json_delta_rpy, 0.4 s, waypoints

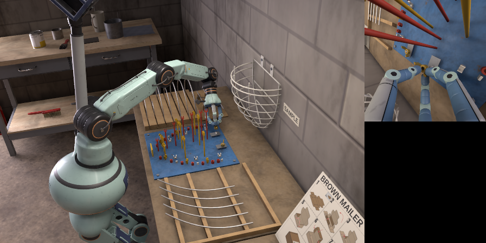R 542 209 875, -6 -63 -78, 16 76 -63, 7, tips 0 -18 146, 7 4 146, -8 4 146. Base. Camera 126 -1310 1871, 14 84 -53, 98 -20 -7

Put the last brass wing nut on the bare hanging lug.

{"arm": {"position": {"x": 0.3, "y": 4.1, "z": -21.3}, "rotation": {"roll": -2.5, "pitch": 3.2, "yaw": 5.2}, "grip": 0.04, "thumb": {"thumb_x": 0.0, "thumb_y": 0.5, "thumb_z": 0.0}, "index": {"index_x": -13.4, "index_y": -1.7, "index_z": -6.8}, "middle": {"middle_x": 12.9, "middle_y": -1.5, "middle_z": -6.4}}, "base": {"forward": -0.2, "left": -0.5, "turn_left": 0.0}}
